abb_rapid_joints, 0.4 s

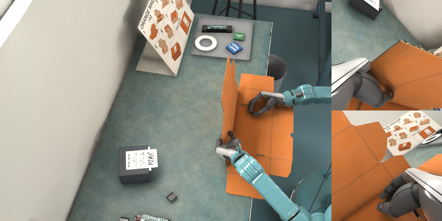R joints 0 12 -19 122 -2 -27 89, 505 -86 821, 53 81 -25, 84 -55 1, 8, tips 15 36 125, 21 59 126, 4 58 125. L joints 47 33 -29 99 72 -60 91, 591 91 898, -1 -98 -18, -75 -11 65, 4, tips 14 -42 122, 21 -56 123, 5 -65 126. Torso joints 205. Base. Camera 577 889 2114, 18 -57 -80, -97 -23 -5
T_ROB_R: MoveAbsJ [-0.4,11.7,-18.7,122.2,-2.3,-27.3,89.4], vmax, fine, tool0;
T_ROB_R: g_MoveTo 8.0;
T_ROB_R: Set_thumb [15.4,35.5,124.6];
T_ROB_R: Set_index [21.0,58.6,125.5];
T_ROB_R: Set_middle [4.3,58.4,124.8];
T_ROB_L: MoveAbsJ [47.4,33.0,-29.0,98.6,72.2,-60.2,90.6], vmax, fine, tool0;
T_ROB_L: g_MoveTo 4.0;
T_ROB_L: Set_thumb [13.9,-41.7,121.9];
T_ROB_L: Set_index [21.1,-56.2,122.8];
T_ROB_L: Set_middle [4.6,-65.2,125.8];
Set_torso [204.6];
Set_base [0.0,0.0,0.0];

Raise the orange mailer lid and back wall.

T_ROB_R: MoveAbsJ [-0.3,11.8,-18.8,120.9,-2.2,-27.7,89.3], vmax, fine, tool0;
T_ROB_R: g_MoveTo 14.5;
T_ROB_R: Set_thumb [15.5,35.4,124.7];
T_ROB_R: Set_index [21.6,58.7,125.9];
T_ROB_R: Set_middle [2.2,71.1,129.6];
T_ROB_L: MoveAbsJ [51.7,31.6,-28.1,92.4,75.6,-62.9,90.6], vmax, fine, tool0;
T_ROB_L: g_MoveTo 8.7;
T_ROB_L: Set_thumb [15.3,-38.6,121.7];
T_ROB_L: Set_index [21.0,-60.2,123.4];
T_ROB_L: Set_middle [4.6,-67.5,125.2];
Set_base [0.1,0.2,0.0];
